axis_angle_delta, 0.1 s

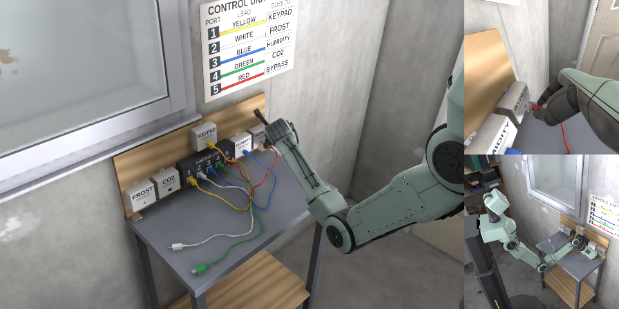R 787 25 68, 58 22 -79, 32 -95 -3, 1, tips 21 41 148, 22 69 150, 8 54 76, -14 52 67. Base. Camera -260 513 834, 78 -25 -58, -32 -95 -1

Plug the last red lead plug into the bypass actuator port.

position: 0.5 0.0 0.0; rotation: 0.00 0.00 1.00 2.0; gripper: 0.0; thumb: 0.0 0.7 -0.2; index: 0.1 -0.6 -0.2; middle: 0.0 0.0 0.0; ring: 0.0 0.0 0.0
base: 0.0 0.0 0.0
